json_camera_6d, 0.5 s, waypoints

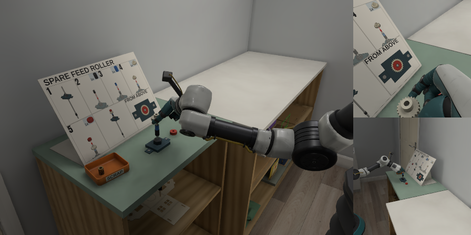R -64 0 896, -70 53 48, 25 -45 86, 20, tips 15 22 124, 16 69 125, 6 45 63, -10 43 56, -22 42 51. Base. Camera 524, -1 -89 -46
{"arm": {"position": [-0.064, 0.000, 0.896], "rotation": [-0.674, -0.718, -0.176, 0.251, -0.446, 0.859], "gripper": 0.020, "thumb": [0.015, 0.022, 0.124], "index": [0.016, 0.069, 0.125], "middle": [0.006, 0.045, 0.063], "ring": [-0.010, 0.043, 0.056], "little": [-0.022, 0.042, 0.051]}, "base": [0.000, 0.000, 0.000]}

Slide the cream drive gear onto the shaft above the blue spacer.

{"arm": {"position": [-0.064, 0.006, 0.897], "rotation": [-0.674, -0.718, -0.176, 0.251, -0.446, 0.859], "gripper": 0.005, "thumb": [0.017, 0.037, 0.121], "index": [0.017, 0.055, 0.122], "middle": [0.006, 0.045, 0.063], "ring": [-0.011, 0.043, 0.055], "little": [-0.022, 0.042, 0.051]}, "base": [0.000, 0.000, 0.000]}
